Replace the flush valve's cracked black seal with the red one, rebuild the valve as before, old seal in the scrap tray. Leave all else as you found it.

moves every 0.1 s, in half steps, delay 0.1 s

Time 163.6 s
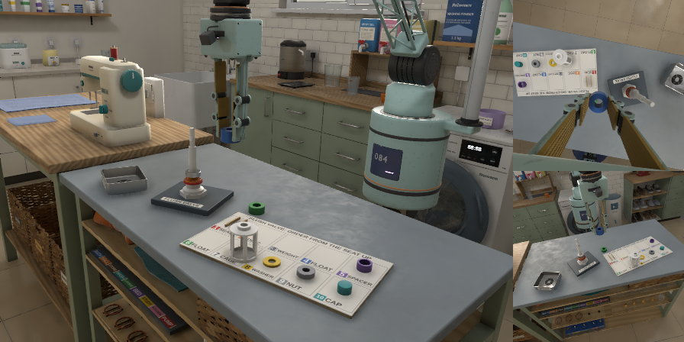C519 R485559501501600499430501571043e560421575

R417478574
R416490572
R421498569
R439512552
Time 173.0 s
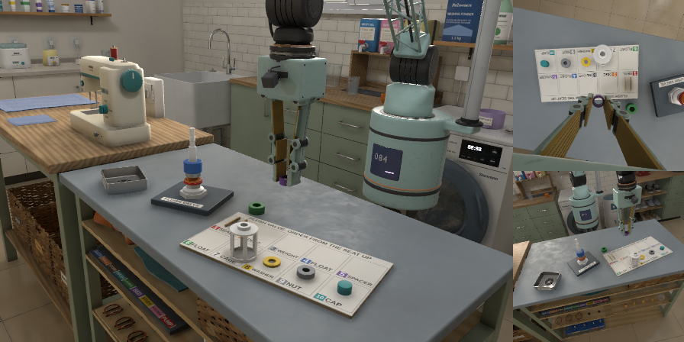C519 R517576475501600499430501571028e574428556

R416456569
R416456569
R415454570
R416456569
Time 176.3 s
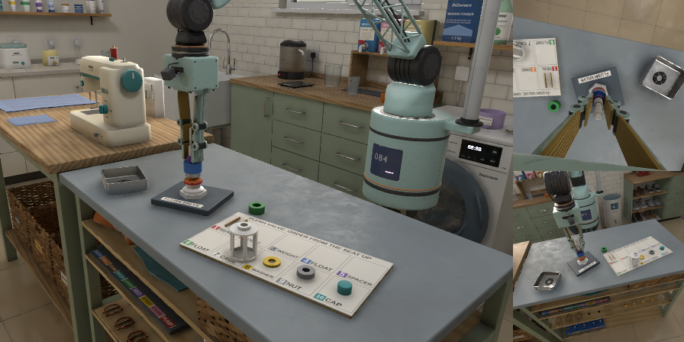C519 R461582522500600500430500571028e541433582

hold
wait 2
R500496500
R500474500
R500448500
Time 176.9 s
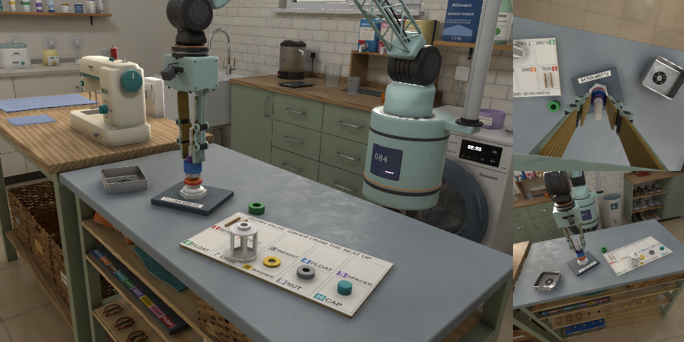C519 R461582522500600500430500571039e541433582

R500414500
R504398499500500500519
R523396492
R548412485
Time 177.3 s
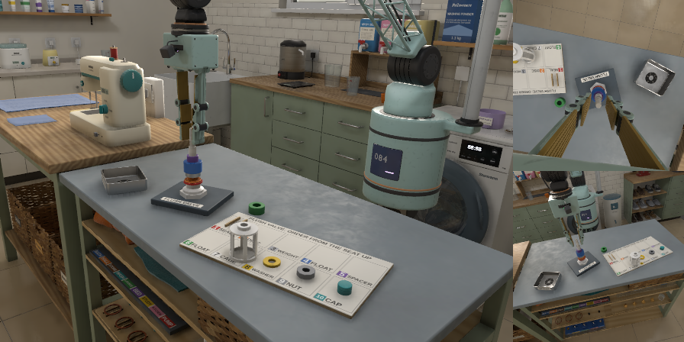C519 R461567522499600499430500571039e545426585

R576456474
R596500468
R597548465
R586574470
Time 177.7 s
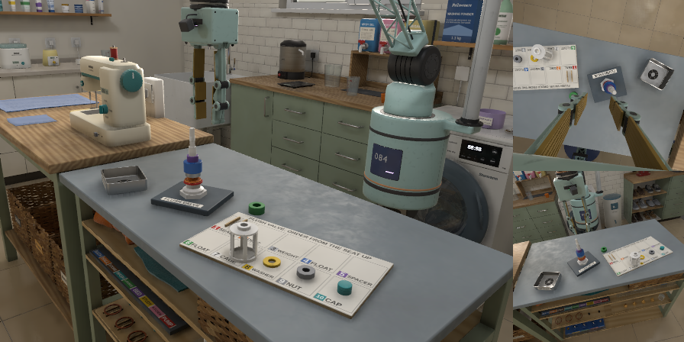C519 R475556518499600499430500571058e556417586

R573590476
R568596477
R564598477
R562598478
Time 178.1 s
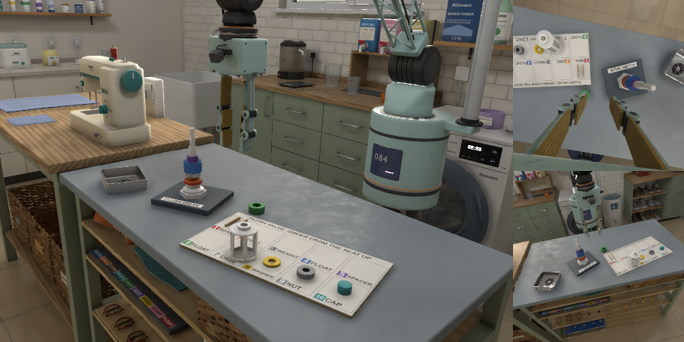C519 R491573512499600500430499571058e561419578

R553602482
R541602485
R523588492
R509564496
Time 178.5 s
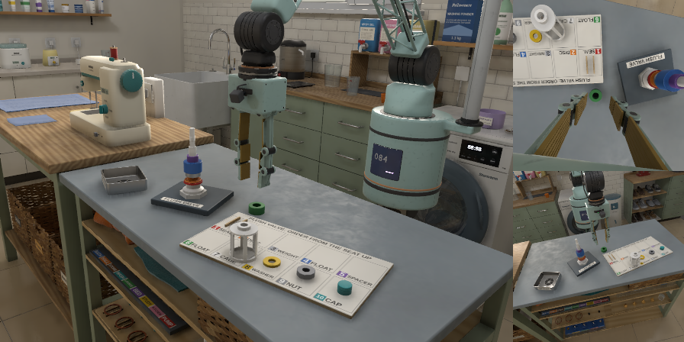C519 R502594508499600500430499571058e560426569

R504532499
R501510502
hold
R500500500
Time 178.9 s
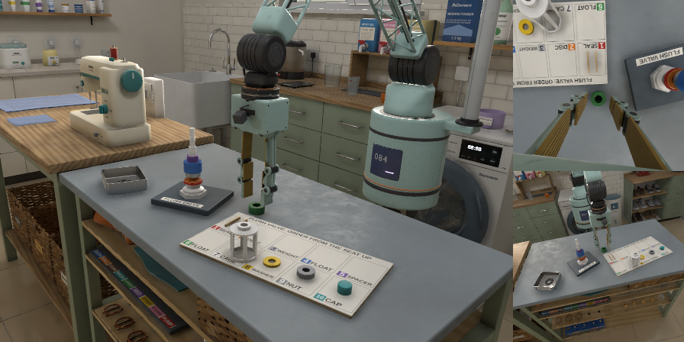C519 R504603508500600500430500571058e557430566

hold
hold
R500518500
R500538500
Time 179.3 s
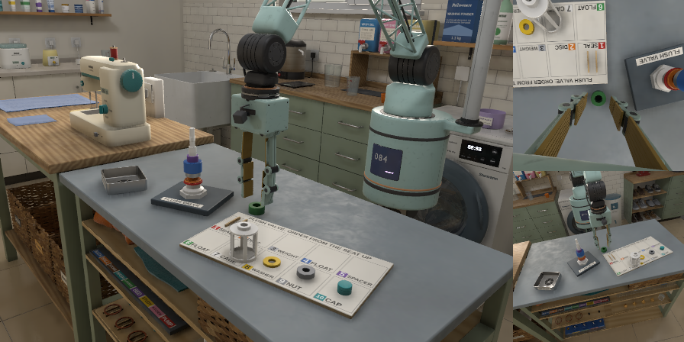C519 R504603508500600499430500571058e557430566

R500542500
R500530500
hold
R500506500
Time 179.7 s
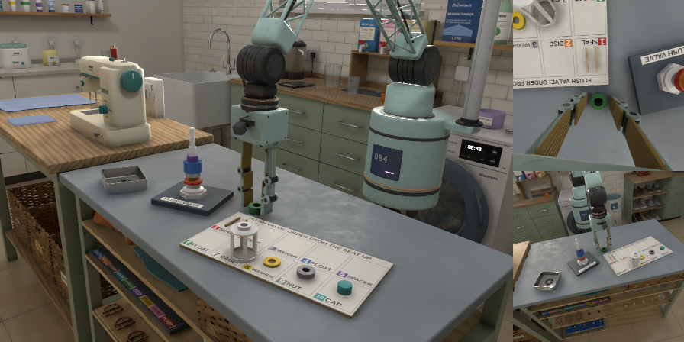C519 R504610508500600500430500571058e555434563

hold
R500500500500500500472
hold
hold
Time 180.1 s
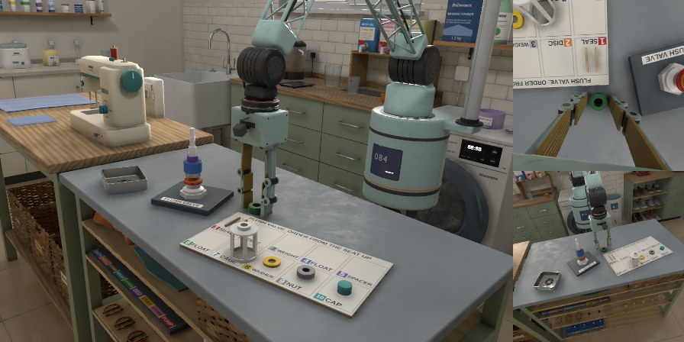C519 R504610508500600499430500571058e555435563

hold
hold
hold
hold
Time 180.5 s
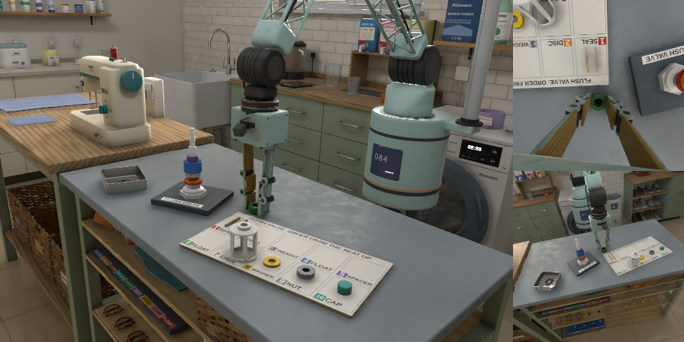C519 R504610508500600499430500571038e555435563

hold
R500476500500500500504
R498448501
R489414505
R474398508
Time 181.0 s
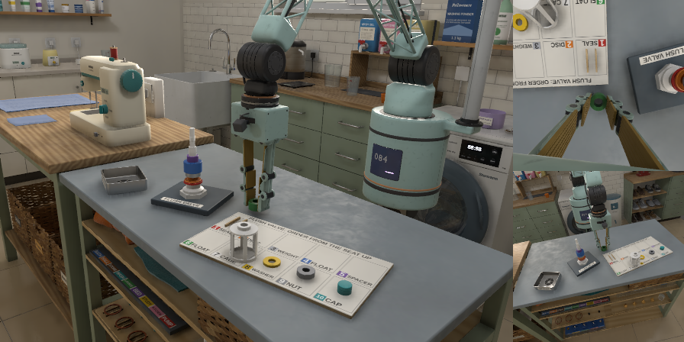C519 R504606508500600499430500571038e557432565

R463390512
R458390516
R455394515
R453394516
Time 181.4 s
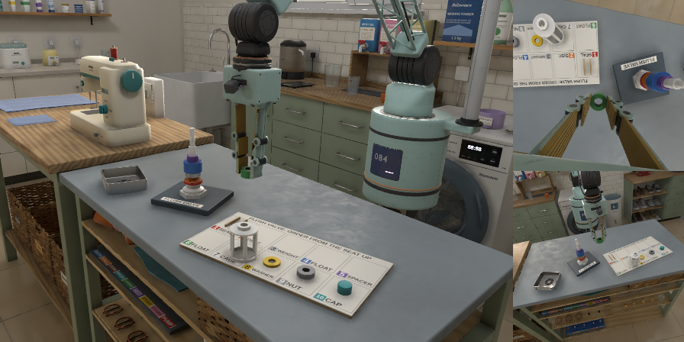C519 R497584510499600499429501571039e560422574

R449394517
R441400520
R425420525
R407444530
